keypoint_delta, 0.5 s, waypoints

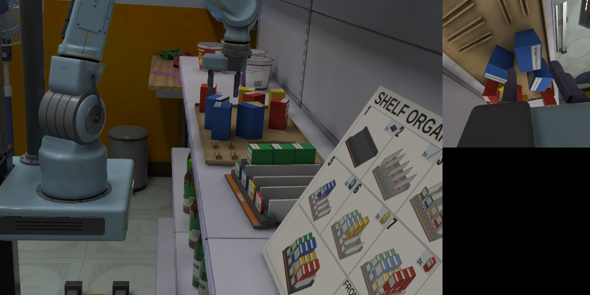R 47 291 1323, 0 100 0, -100 0 9, 50. Base. Camera 413, 2 31 95, 100 -6 0

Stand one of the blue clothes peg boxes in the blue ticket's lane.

R498534499500501501500501501 B500500500
